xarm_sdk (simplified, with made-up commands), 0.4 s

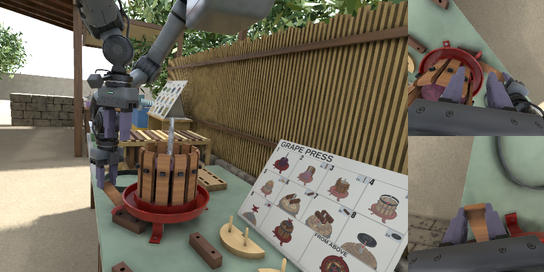R 325 -91 70, 1 -1 -100, -81 -58 0, 33. L 285 74 271, 0 0 -100, 77 -64 0, 40. Base. Camera 246 714 396, -29 -94 -18, -96 28 9
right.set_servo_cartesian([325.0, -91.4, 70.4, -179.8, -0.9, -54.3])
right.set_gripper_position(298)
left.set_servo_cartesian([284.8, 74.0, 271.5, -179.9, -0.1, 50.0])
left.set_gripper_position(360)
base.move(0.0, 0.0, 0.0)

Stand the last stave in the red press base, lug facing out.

right.set_servo_cartesian([351.6, -128.4, 103.3, -179.9, -11.5, -54.3])
right.set_gripper_position(0)
left.set_servo_cartesian([284.8, 73.7, 271.5, -179.9, -0.1, 50.0])
base.move(0.0, 0.1, 0.0)
